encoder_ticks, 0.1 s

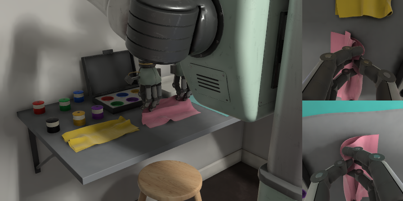R joints 109 39 -124 108 -66 9 -22, 493 -222 58, -4 0 -100, -100 1 4, 0, tips 0 -9 144, 23 -9 141, 0 8 149, -23 -8 143. L joints 106 -3 -119 86 -61 20 -1, 495 -58 57, -5 0 -100, 100 -2 -5, 0, tips 0 11 144, 23 9 141, 0 -7 149, -23 7 143. Torso joints 689. Base. Camera -349 582 479, 74 -57 -35, -61 -79 -1
3288,2486,639,3280,1299,2154,1793,0,0,-9,144,23,-9,141,0,8,149,-23,-8,143,3251,2013,694,3029,1357,2275,2036,0,0,11,144,23,9,141,0,-7,149,-23,7,143,689,0,0,2048

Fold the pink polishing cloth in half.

3322,2510,657,3327,1272,2166,1817,0,0,12,132,23,-10,140,0,-13,139,-23,-13,140,3281,2032,724,3081,1338,2276,2065,0,0,-10,133,23,9,141,0,13,140,-23,13,140,689,0,0,2048
